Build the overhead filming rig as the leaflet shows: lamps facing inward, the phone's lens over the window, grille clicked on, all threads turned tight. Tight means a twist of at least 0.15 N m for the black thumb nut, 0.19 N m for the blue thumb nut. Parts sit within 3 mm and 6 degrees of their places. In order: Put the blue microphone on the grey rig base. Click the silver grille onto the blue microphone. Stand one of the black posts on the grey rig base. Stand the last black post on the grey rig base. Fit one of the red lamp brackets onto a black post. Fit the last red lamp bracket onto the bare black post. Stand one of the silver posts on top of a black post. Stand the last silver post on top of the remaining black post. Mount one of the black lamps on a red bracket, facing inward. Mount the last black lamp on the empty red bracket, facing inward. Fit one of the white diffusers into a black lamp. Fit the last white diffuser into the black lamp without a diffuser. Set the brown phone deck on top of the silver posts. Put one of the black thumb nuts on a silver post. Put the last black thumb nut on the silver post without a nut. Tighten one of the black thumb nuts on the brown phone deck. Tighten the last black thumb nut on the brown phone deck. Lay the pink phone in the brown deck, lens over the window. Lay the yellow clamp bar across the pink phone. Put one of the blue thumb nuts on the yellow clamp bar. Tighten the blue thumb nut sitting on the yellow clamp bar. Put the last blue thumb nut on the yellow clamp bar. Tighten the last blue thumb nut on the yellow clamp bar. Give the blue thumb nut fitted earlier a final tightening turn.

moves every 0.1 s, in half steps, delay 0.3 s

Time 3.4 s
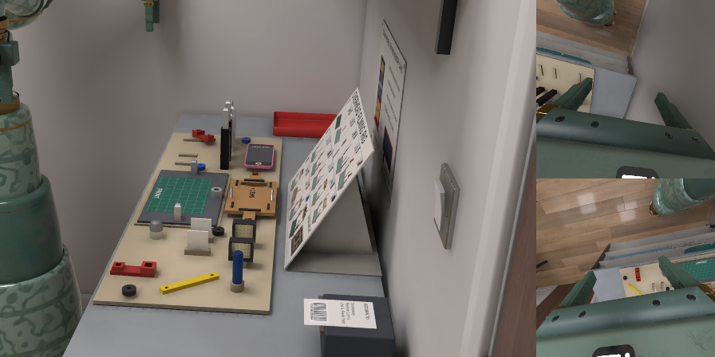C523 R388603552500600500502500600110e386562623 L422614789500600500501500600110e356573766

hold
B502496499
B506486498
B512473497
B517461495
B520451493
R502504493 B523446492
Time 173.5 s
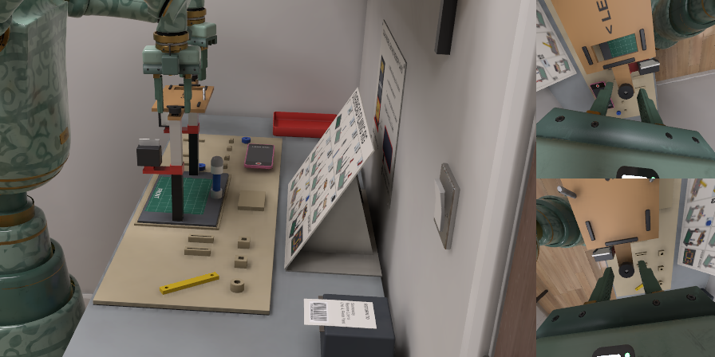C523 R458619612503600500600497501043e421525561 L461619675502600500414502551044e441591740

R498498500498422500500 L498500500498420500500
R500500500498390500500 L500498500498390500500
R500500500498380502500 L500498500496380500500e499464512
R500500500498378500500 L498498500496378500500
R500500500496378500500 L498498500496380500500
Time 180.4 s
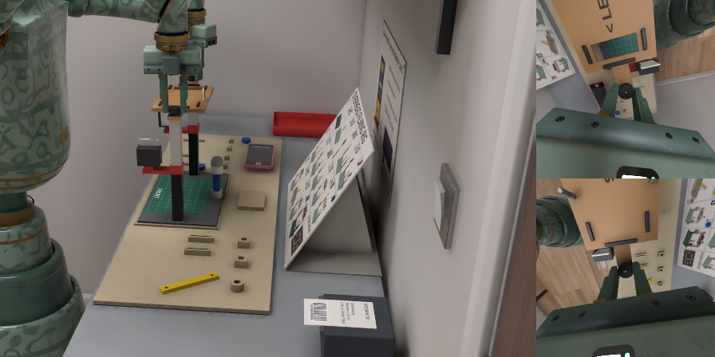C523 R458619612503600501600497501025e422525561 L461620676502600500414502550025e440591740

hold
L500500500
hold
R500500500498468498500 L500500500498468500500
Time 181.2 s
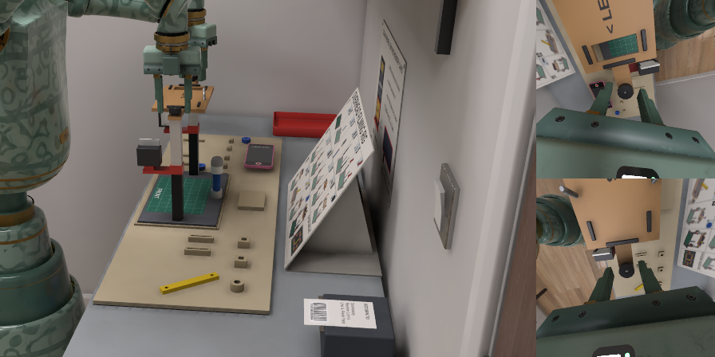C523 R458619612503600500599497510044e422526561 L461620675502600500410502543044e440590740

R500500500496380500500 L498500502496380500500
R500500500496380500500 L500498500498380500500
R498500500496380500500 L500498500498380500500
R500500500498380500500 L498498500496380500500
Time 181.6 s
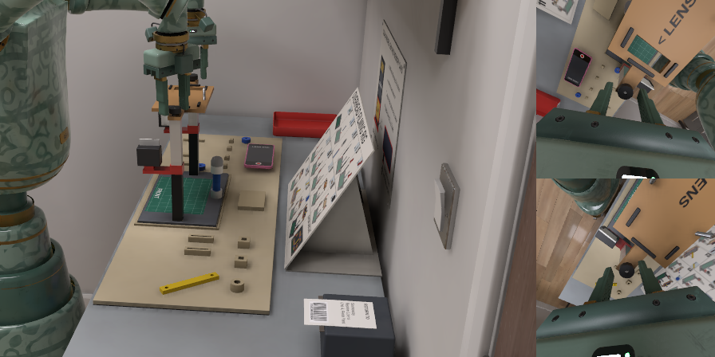C523 R458619612503600501558498581044e426535552 L461620675502600500408502460044e440582743

R498500502498378500500 L498500500496380500500e496470504
R498500500496378500500 L498498500498378500500
R498500500496380500500 L500498498498378500500
R500500500496380500500 L500498498496380500500
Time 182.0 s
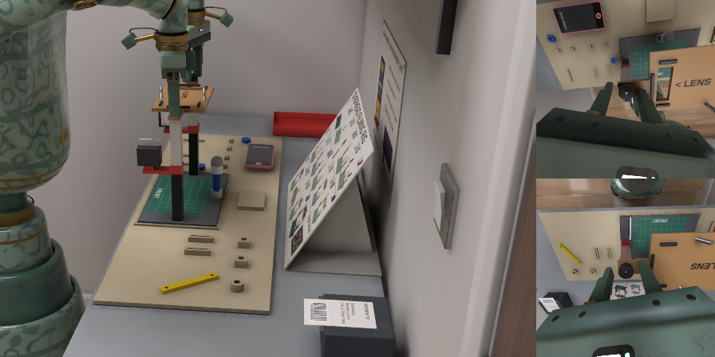C523 R458619612503600501474500596044e429545547 L461620676502600500473501404044e440573745

R500500500496380500500 L498500500496380500500
R498500500498380500500 L498500502498380500500
R498500502498380500500 L498498500498380500500
R498500500496380500500 L500498498496380500500
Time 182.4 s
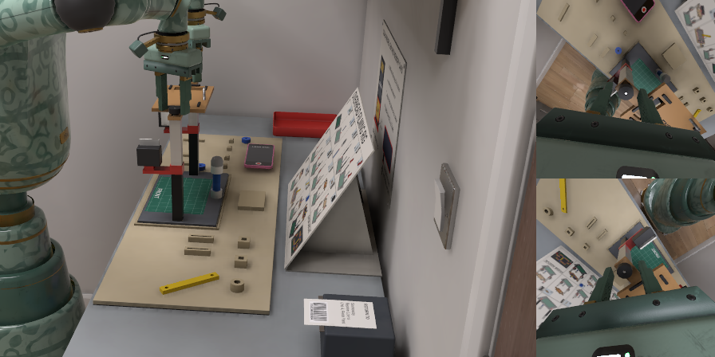C523 R458619612502600500408502540044e431554545 L461620675502600500558499419044e439566745

R500500500496378500500 L500498500496380500500
R500500500498378500500 L500498502498378500500
R498500500498380500500 L500498500498378500500
R498500500498380498500 L498498498496380500500
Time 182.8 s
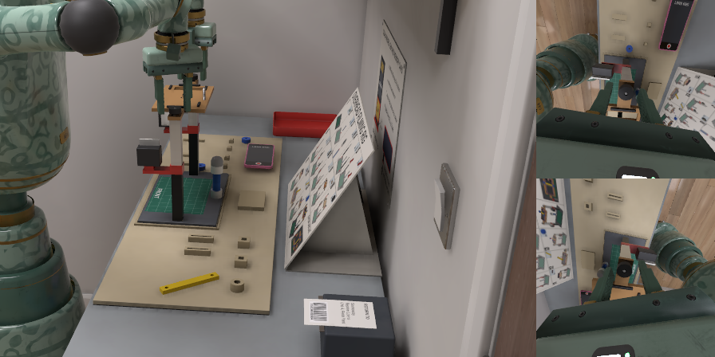C523 R458619612502600500411502454044e432563544 L461620675502600500600498494044e437558744

R498498500498380498500 L498498500496380500500
R498498500496380500500 L498500502496380500500
R498500500496380500500 L500500500496380500500
R500500500496380500500e505548512 L500498500496380500500
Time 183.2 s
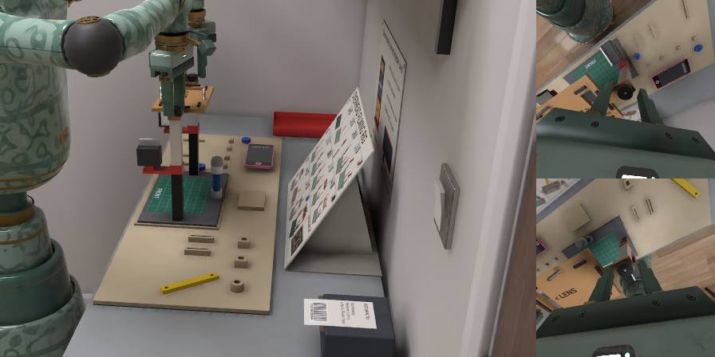C523 R458619612502600500481501402044e433571544 L461620675502600500567498574044e436549742

R500500500498378500500 L498498500496380500500
R500500500498378500500 L498498500496378500500
R498500500496380500500e500524506 L498498500498378500500
R498500500496380498500 L500498502498380500500
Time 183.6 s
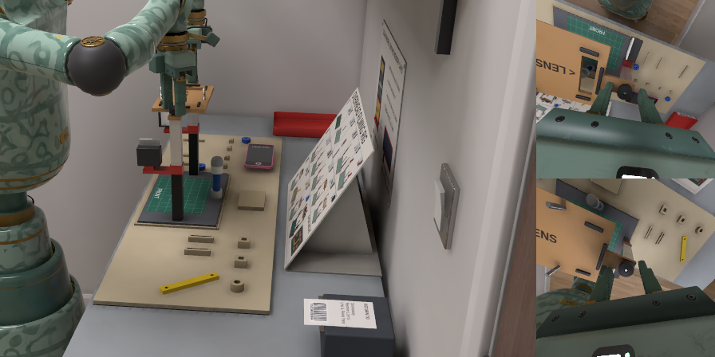C523 R458618612503600500564498423044e434580545 L461620676502600500484500599044e434541739

R498500500498380500460 L498498500496380500460
R500500500498410500460 L498500500496410500460
R500500500498458500464 L500500500498458500468
hold
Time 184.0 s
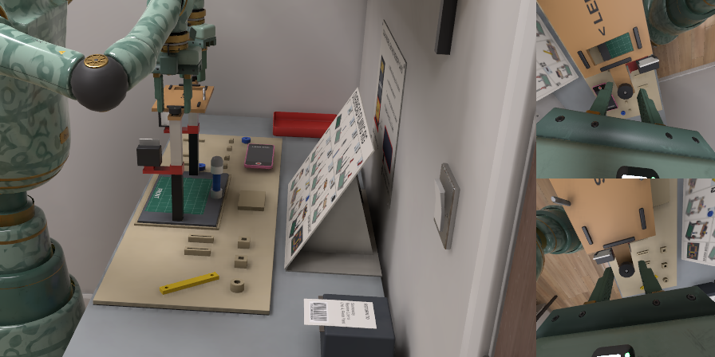C523 R458618612503600500600497503044e434587547 L461620676502600501413502549044e431532733

hold
R498500500500532500500 L498500500502532500500
R498500500502578500500 L498500500502578500500
R498500500504606500500e499468486 L500500500502606500500
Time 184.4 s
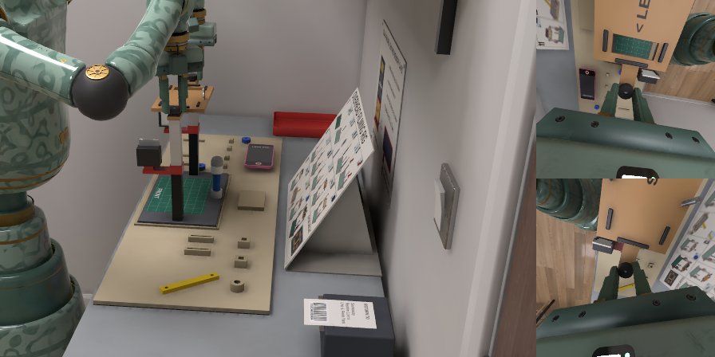C523 R458619612503600500591497542024e434591548 L461620676502600500400502510025e429528730

R498500500502614500500 L500500500502614500500
R498500500502616500500 L498500498504616500500
R498500498504616500500e498462492 L498500498504616500500
R498500498504616500500 L498500500502616500500
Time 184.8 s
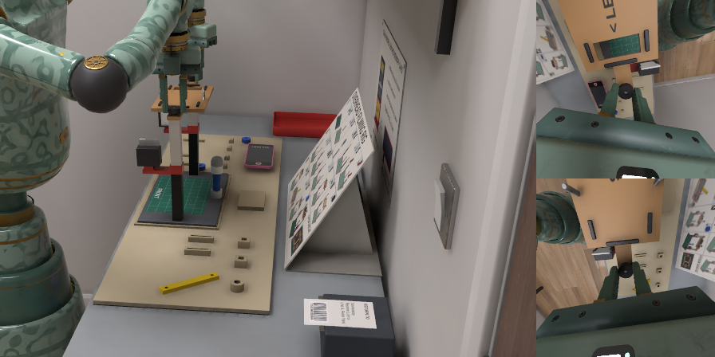C523 R458619612503600500600497497024e434586546 L461620676502600500416502554025e431533734

R498500500502616500500 L498500500502616500500
R498500500502616500500 L498500500502616500500
R498500500502616500500 L498500500504616500500
R498500500502616502500 L498500498504616500500
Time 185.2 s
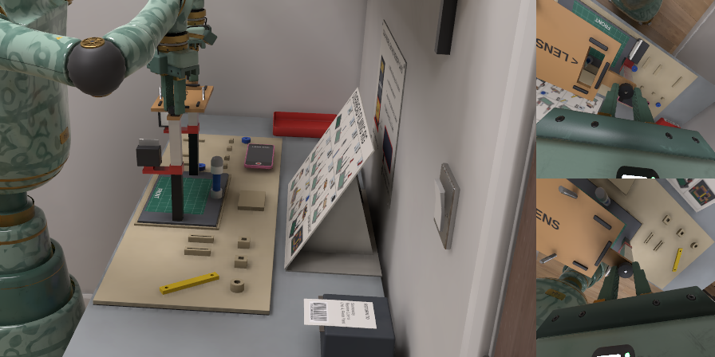C523 R458619612503600501563499422024e434578544 L461620676502600500486500599025e434542740

R498500500502616502500 L498500498504616502500
R498500500502616500500e496468500 L498500500504616502500
R498500498502616500500 L498500500502616500500
R498500498502616500500 L498500500502616500500
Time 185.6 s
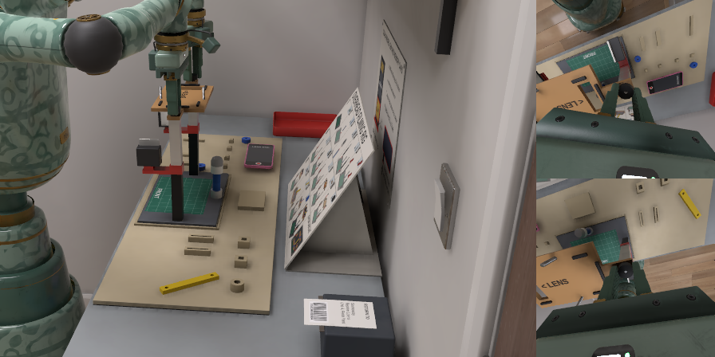C523 R458619612503600500482501402024e433568544 L461620676503600500566498575025e436550743

R496500500502616502500 L498498500504616500500
R496500500502616502500 L498498500504616500500
R498500500502616502500 L498500500504616500500
R498500500502616502500 L498500500502616500500
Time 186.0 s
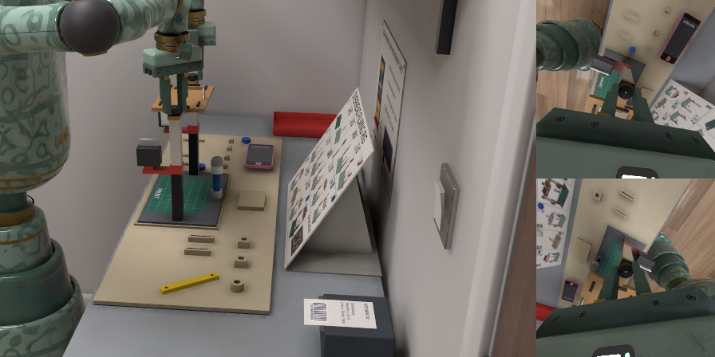C523 R458619612503600500414503449024e432561544 L461620676502600500600498499025e438558744

R498500498504616502500 L498500500502616500500
R496500498504616500500 L498500500504616500500
R496500500502616500500 L498498500504616500500
R498500500502616502500 L498498500504618500500
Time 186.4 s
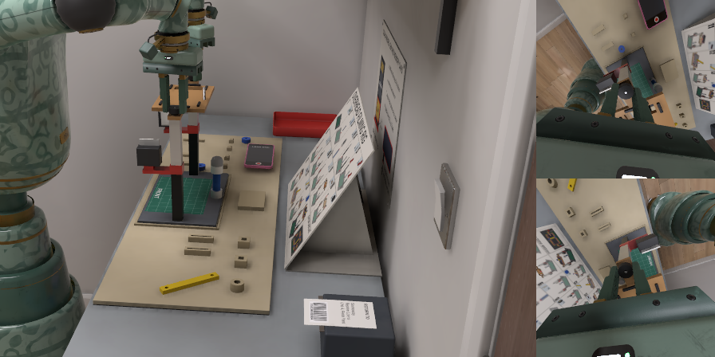C523 R458619612503600500405502532024e431552545 L461620675502600500565499424025e439566745

R498500500504616502500 L498500500502618500500
R498500500504616500500 L498500500502616500500
R496500500502616500500 L498500500504616500500
R498500498504616502500 L500500500504616500500
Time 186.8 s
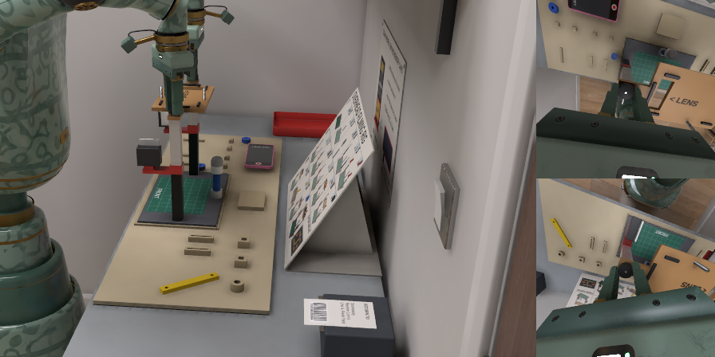C523 R458619612503600500463501593024e428544548 L461620675502600500484500401025e440573745

R498500498504616500500e491474516 L498500500502616500500
R498500498502618500500 L498500498502618500500
R498500498502618500500 L498500498504618500500e503542484
R498498498502588500500 L498500498504588500500
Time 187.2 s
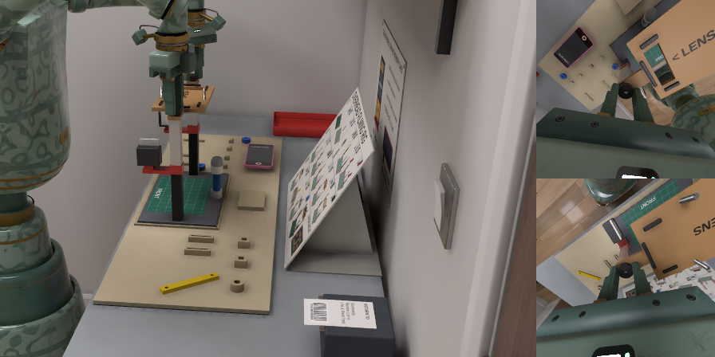C523 R458619612502600501545498589024e426535553 L461620676502600500416502446025e440581743

R498498498500542500500 L496500498502544500500
R498498498500512500500
hold
hold
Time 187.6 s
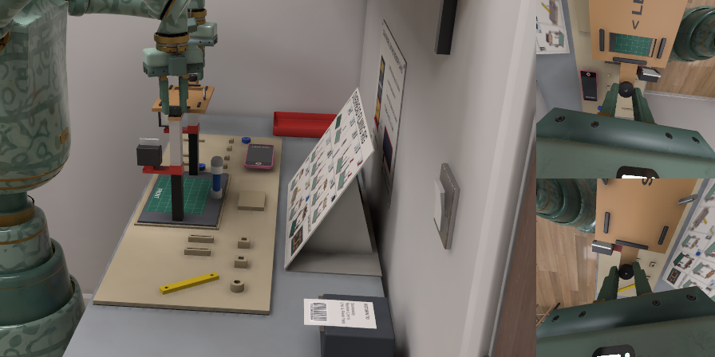C523 R458619612503600501595497532025e423529558 L462620676502600500402502521025e440588741

R496498500500518500500 L498500498500518500500
R496498500500546500500 L498500500500546500500
R498498498500548500500 L498500500500548500500
R498498498500526500500 L496500500500526500500
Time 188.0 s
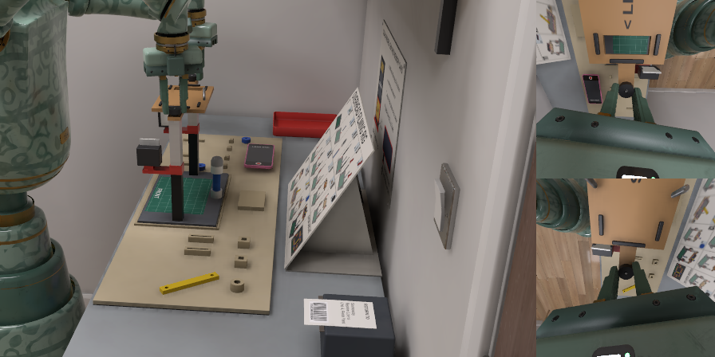C523 R458619612503600501596497527025e423528558 L461620676502600500403502526025e441589741

hold
hold
R496498500500496500500 L496500500502498500500
R496498500500478500500 L496500500500480500500
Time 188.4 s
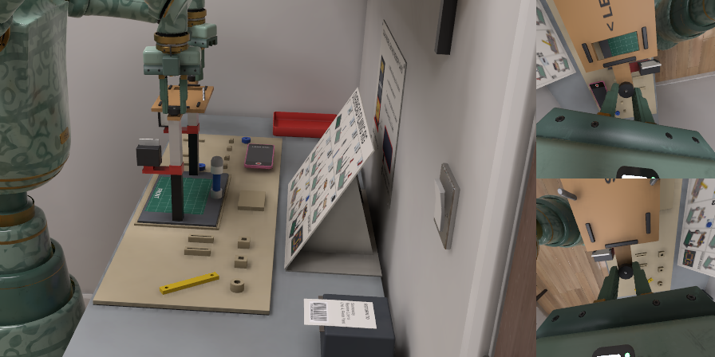C523 R458619612503600500600497502024e422525561 L461620676502600499413502549025e440591740

R498498500498460500521 L498500500500462500521
R498498500500468500500 L498498500500468500500
hold
hold
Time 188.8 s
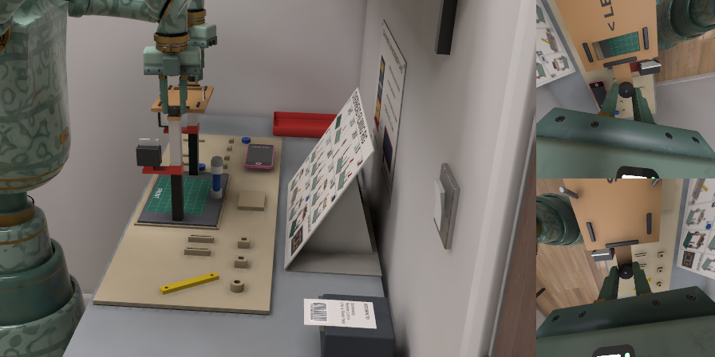C523 R458619612503600500600497508024e422526560 L461620675502600500410502544025e440590741

R498498500
R498492500 L498492500
R498484500 L498484500
R500476500 L498476500
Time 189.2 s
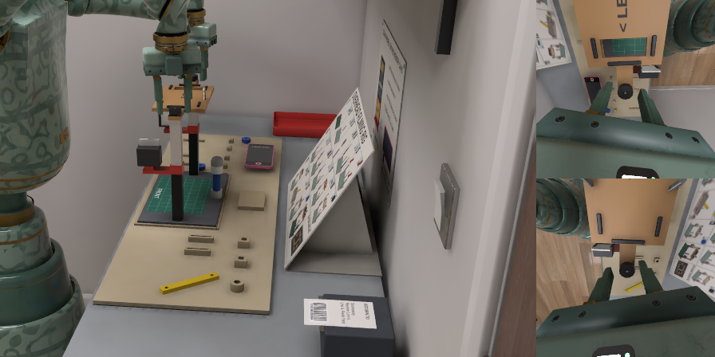C523 R457619612503600501597497522045e423527559 L461620675502600500405502531046e440589741

R500470498498498500493 L500472502500496500540
R503462486498488500500 L503462512500484502540
R507458472500474500500 L503460524498468502533
R508484452500458502500 L508484538498446500500
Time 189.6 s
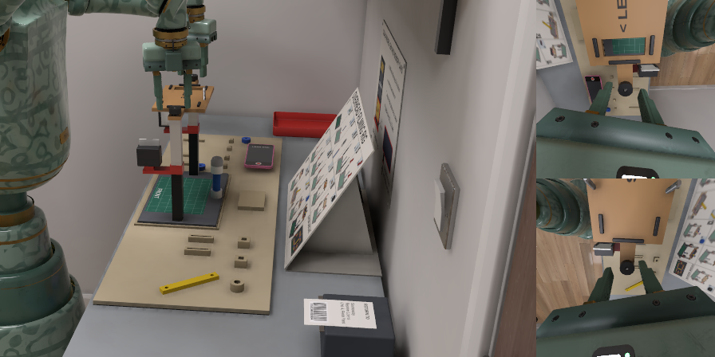C523 R457616612503600501598497522045e421526558 L461617676502600500405502531046e441586741

R511518435498446502500e504560424 L510514548498428500500
R515546431498442502500e510578421 L515532553498418500500
R515558433498444500500 L519538551500416502500
R511564437498446500500 L518540547500418502500e475516529
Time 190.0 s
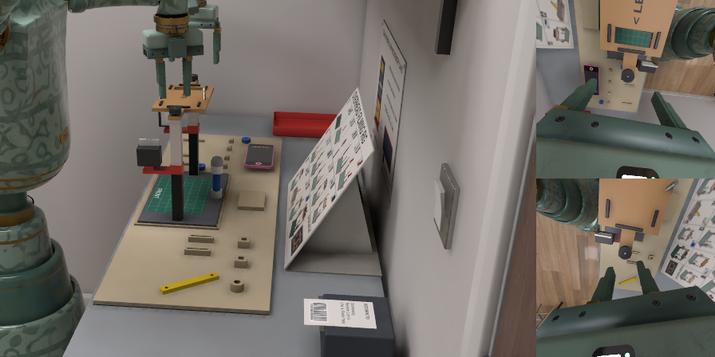C523 R459609606503600501592497539038e418527551 L462611680502600500400502508096e439579745

R511566439498448500500 L520542545498418500500
R511568439498448500500 L524544541498418498500
R511568439498448500500 L526546539500418500500
R511568439500448500500 L528548533500422500500
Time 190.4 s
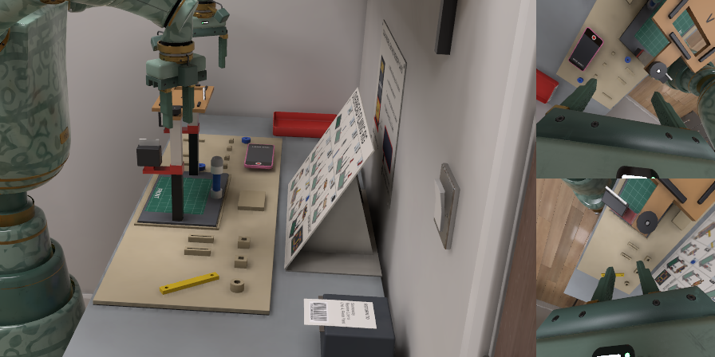C523 R462621592502600501568498573038e420542537 L466618691501600500414501450096e433581754

R511568441500450500500 L530554531500422500500
R511570441498450500500 L529558527500424500500
R511572443498450500500 L531558526500424500500
R511572443500452500500 L535558522498424498500
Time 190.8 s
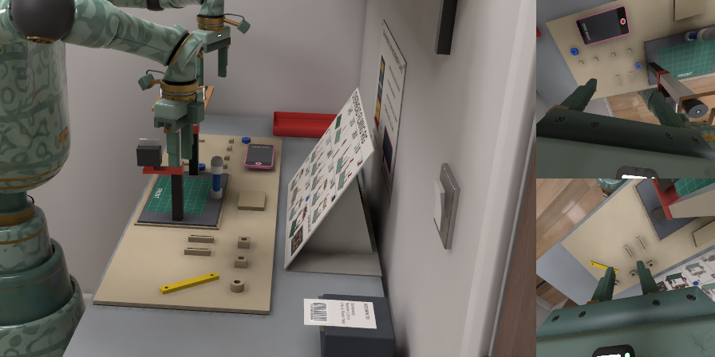C523 R464636579501600501535499594038e418556528 L472629699501600500458500409096e429584757

R511572443500452500500 L537560518498424498500
R511572443500452500500 L539560516500426500500
R511574447500452498500 L541562514500426500500
R511574447500454498500 L543562512500426500500
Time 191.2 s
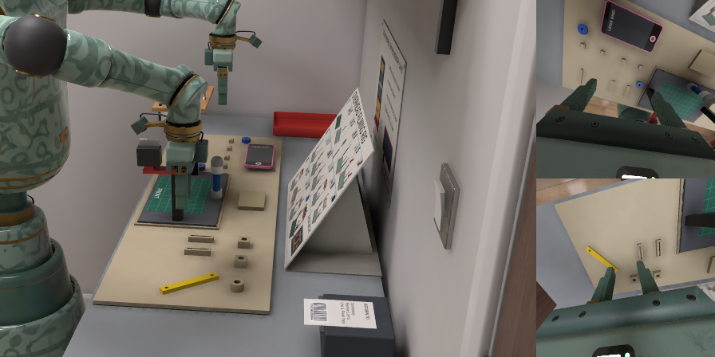C523 R467651567500600501499499600038e416568524 L479641705500600500514500401096e429589757

R509570449500456498500 L542562508500426500500
R508554460500466500500 L544562506500426498500
R507538474498476500500 L546562504500428498500
R503518488500488498500 L548560502500432498500
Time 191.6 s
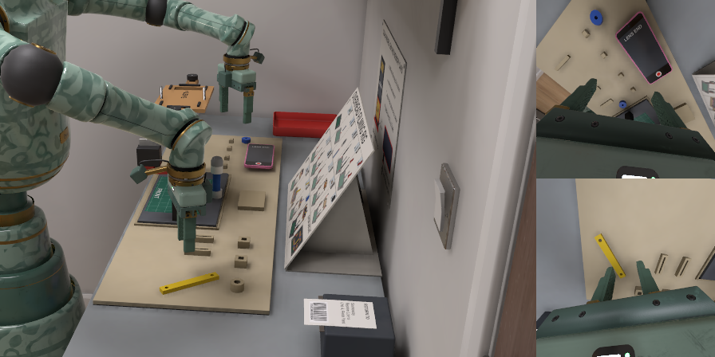C523 R470667555500600501465499594038e415578522 L487655708499600500564501424096e431594753

R500506496500496498500 L544558498502436500500
L534544496502450498500
L524528497500466498500
L514514497500482498500
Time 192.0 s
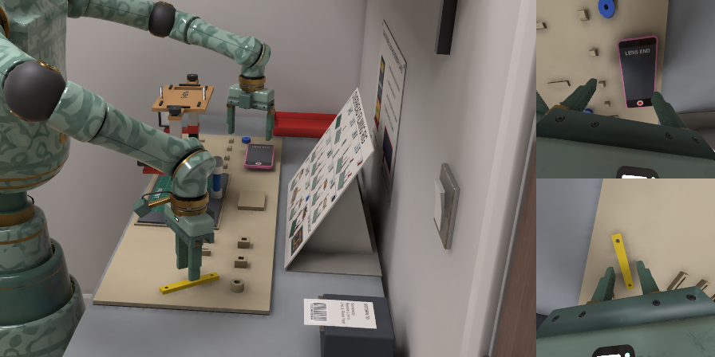C523 R471676548500600501448499585038e415584523 L497668709499600500594501467096e436599744

hold
hold
L498498500
L498500500
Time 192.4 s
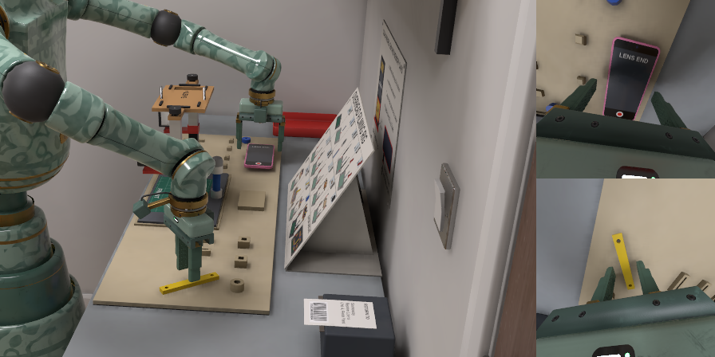C523 R471676548500600501448500585038e415584523 L503676709499600500600501495096e439602736

L498510500
L500520498
L500520498
L500514500
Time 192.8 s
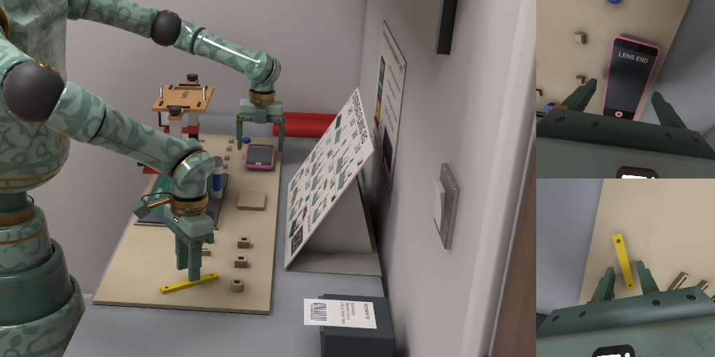C523 R471676548500600501448500585038e415584523 L503676709500600501600500495096e439602736

L500508500
L500504500
hold
L498500500
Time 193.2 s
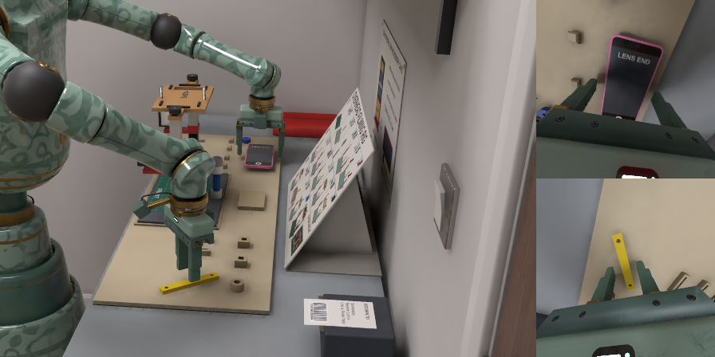C523 R471676548500600501448500585038e415584523 L503680708499600500600501495096e439604735

L498500500498500500460
L498500500500500500460
L500498500500500500460
L500498500500500500490
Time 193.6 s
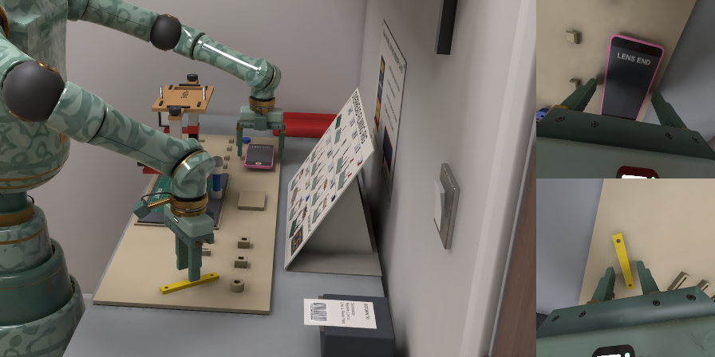C523 R471676548500600501448500585038e415584523 L503680708500600500600500495096e439605734

L500498500500500500490
L498488500500500500490
L498474496
L499454484
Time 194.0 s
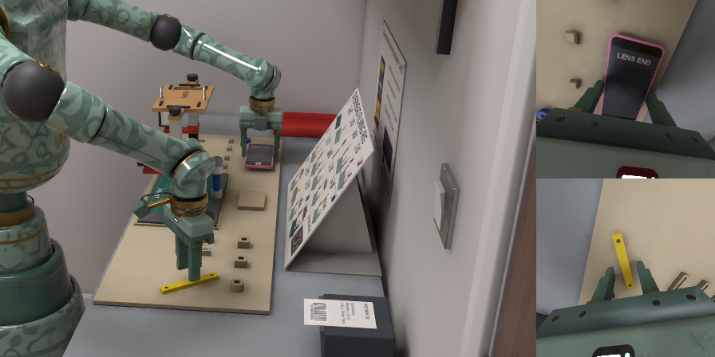C523 R471676548500600501448500585038e415584523 L503680708499600500600501495074e439605734

L498434468
L496416452
L493408442500500500500
L491404438e518450495
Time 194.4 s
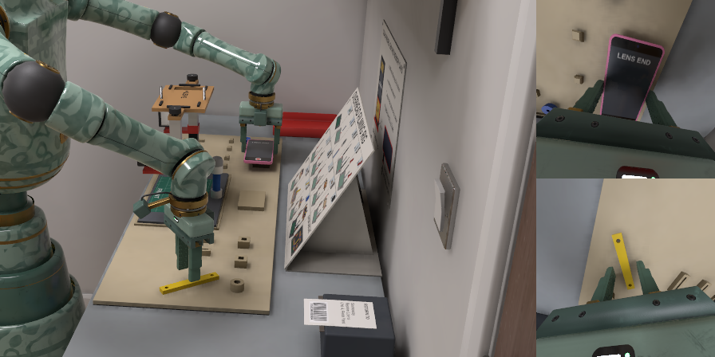C523 R471676548500600501448500585038e415584523 L503676707499600500600501495074e439603736

Re504494502 L487404439
L485404441500500500500
L483402441
L479402441
